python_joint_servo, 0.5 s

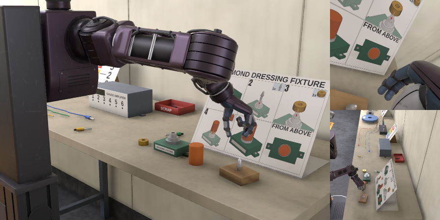R joints 111 91 -130 136 -143 75 -88, 371 -353 990, 0 0 -100, 82 -58 0, 32, tips 13 17 104, 20 62 106, 5 62 106, -8 34 56, -18 33 50. Torso joints 734. Base. Camera -503 -943 1322, 69 68 -25, 71 -71 0
arm.servo_j([1.937, 1.587, -2.272, 2.378, -2.489, 1.315, -1.541])
arm.gripper.move(0.032)
arm.move_thumb(0.013, 0.017, 0.104)
arm.move_index(0.020, 0.062, 0.106)
arm.move_middle(0.005, 0.062, 0.106)
arm.move_ring(-0.008, 0.034, 0.056)
arm.move_little(-0.018, 0.033, 0.050)
torso.move(0.734)
base.move(0.000, 0.000, 0.000)

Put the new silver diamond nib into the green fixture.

arm.servo_j([1.851, 1.499, -2.326, 2.309, -2.581, 1.234, -1.422])
arm.move_thumb(0.013, 0.017, 0.105)
arm.move_index(0.020, 0.061, 0.106)
arm.move_middle(0.005, 0.062, 0.105)
arm.move_ring(-0.008, 0.034, 0.055)
arm.move_little(-0.017, 0.033, 0.050)
torso.move(0.732)
